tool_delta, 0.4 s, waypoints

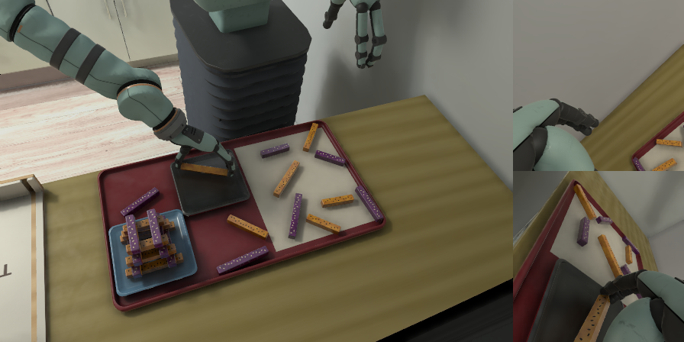R -78 612 457, 2 99 -15, 99 -4 -10, 81, tips 13 -15 100, 18 92 102, 3 93 103. L 144 312 471, 0 100 0, -42 0 91, 81, tips 13 10 103, 18 -89 104, 3 -89 105. Camera 1497, 4 80 60, 100 -5 0

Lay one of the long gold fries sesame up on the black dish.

R502499499499525488499t500502501i500496501m500498500 L500500500500500500500
